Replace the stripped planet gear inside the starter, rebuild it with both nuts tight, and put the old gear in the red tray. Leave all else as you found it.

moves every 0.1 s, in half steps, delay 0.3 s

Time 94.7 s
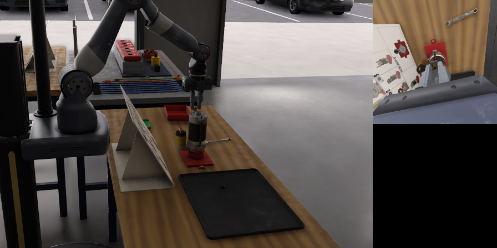C522 R515651661500600500598500520017e452540638

hold
hold
R497500499500500500500
hold
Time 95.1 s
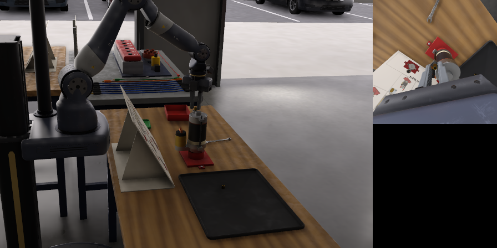C522 R515651661500600500593500464017e452540638

hold
R499498498500500500483
hold
hold
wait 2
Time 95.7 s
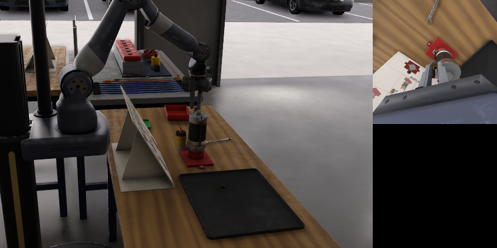C522 R514651661500600500593500463017e452540638

hold
R497500499500476500500
R497500499500432500500
R497500499500402500500
R497500499500394500500
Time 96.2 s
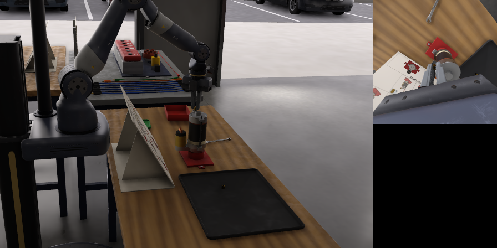C522 R515651661500600500593500463009e452540638

R497500499501396502500
R497500499501394502500
R499500498503394501500
R499500498503394501500
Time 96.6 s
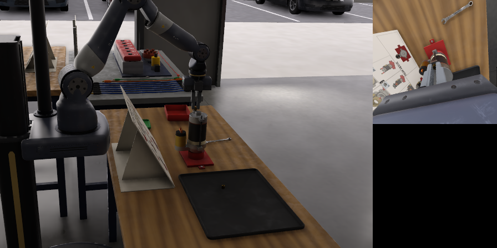C522 R515651661500600499597500525009e452540638

R499500498500394500500
R499500498500394500500
R499500498502392499500
R497500499502392499500
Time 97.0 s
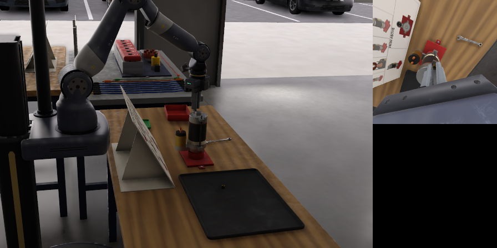C522 R515651661500600500549500587009e452540638

R497500499500394500500
R497500499500394500500
R498500501500392500500
R498500501500392500500
